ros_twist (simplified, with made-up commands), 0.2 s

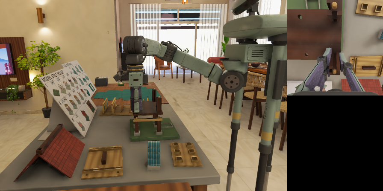R 715 194 136, -1 -2 -100, 0 100 -2, 18. Base. Camera 742 996 384, -7 -97 -24, -100 7 -2

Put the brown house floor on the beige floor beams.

twist: {linear: {x: -0.001, y: -0.002, z: -0.009}, angular: {x: 0.00, y: 0.00, z: 0.00}}
gripper: {position: 0.009}
cmd_vel: {linear: {x: 0.000, y: 0.000}, angular: {z: 0.00}}
